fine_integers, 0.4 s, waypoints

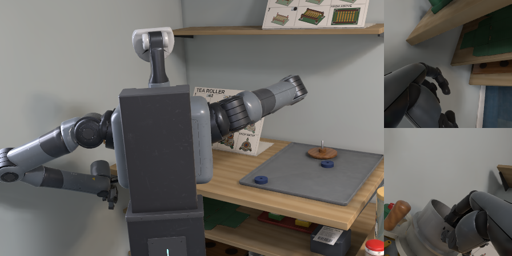R 572 -34 969, 55 31 -78, 68 37 63, 0, tips 17 43 121, 24 57 124, 6 57 123, -14 43 57. L 401 258 722, 0 0 -100, -100 -9 0, 16, tips 18 -24 107, 26 -69 109, 6 -44 75, -13 -40 67. Base. Camera -1278 -102 1530, 96 1 -29, -1 -100 -7
57244,-3435,96936,13662,23110,8219,0,1699,4346,12138,2441,5705,12401,560,5710,12341,-1355,4273,5658,40117,25796,72224,23173,-21173,18,1589,1753,-2398,10740,2596,-6879,10904,560,-4395,7489,-1312,-4036,6662,0,0,0

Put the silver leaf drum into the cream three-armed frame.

57615,-3170,96661,13890,23515,7609,0,2041,6175,11277,2361,4453,11914,560,4697,11789,-1344,4277,5650,40074,25808,72252,23177,-21177,24,1608,1759,-2377,10741,2633,-6815,10898,560,-4400,7423,-1314,-4035,6671,-1,0,0
